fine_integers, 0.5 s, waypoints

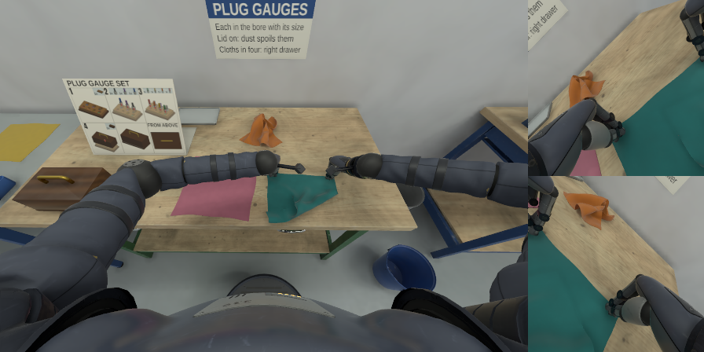R 532 -267 916, 0 1 -100, 99 14 0, 0, tips 17 46 125, 27 49 125, 7 46 125, -10 43 56, -22 42 51. L 544 -37 916, 1 0 -100, -98 19 -1, 0, tips 16 -50 123, 24 -49 125, 6 -44 124, -10 -43 56, -22 -42 51. Base. Head 0 54. Camera 123 0 1493, 58 0 -81, 0 -100 0
53242,-26698,91580,-20578,-23700,-65,0,1678,4628,12479,2653,4851,12515,680,4586,12488,-1003,4303,5574,-2187,4153,5073,54359,-3709,91564,-20021,24178,-93,0,1585,-5039,12302,2368,-4942,12522,555,-4444,12357,-969,-4330,5556,-2192,-4186,5071,0,0,0,15,9493

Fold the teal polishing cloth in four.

52955,-26680,92828,-20578,-23699,-64,3,1493,3881,12423,2437,5365,12519,624,5305,12527,-997,4088,6351,-2090,3877,5794,54055,-3749,92828,-20040,24203,-6,0,1523,-3960,12391,2463,-5615,12522,677,-5650,12500,-997,-4103,6353,-2095,-3927,5833,19,0,-1,-47,9479
